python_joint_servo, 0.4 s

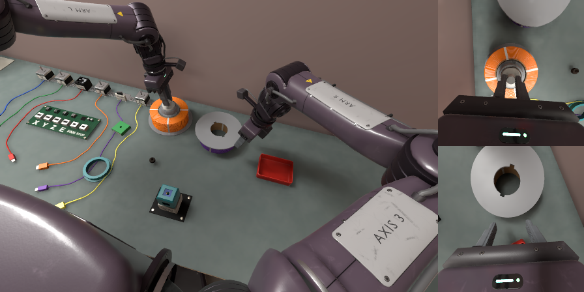R joints 102 46 -114 92 -61 13 -109, 549 -206 94, 9 22 -97, 92 -40 0, 64. L joints 103 13 -125 60 -60 33 -127, 622 99 102, -1 -16 -99, -100 0 1, 19. Torso joints 725. Base. Camera 120 -184 643, 56 8 -83, 25 -96 8
right.servo_j([1.777, 0.809, -1.983, 1.600, -1.069, 0.220, -1.908])
right.gripper.move(0.064)
left.servo_j([1.804, 0.220, -2.178, 1.047, -1.045, 0.575, -2.220])
left.gripper.move(0.019)
torso.move(0.725)
base.move(0.000, 0.000, 0.000)

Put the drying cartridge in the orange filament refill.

right.servo_j([1.776, 0.808, -1.983, 1.598, -1.069, 0.220, -1.908])
left.servo_j([1.782, 0.216, -2.182, 1.037, -1.029, 0.564, -2.220])
left.gripper.move(0.010)
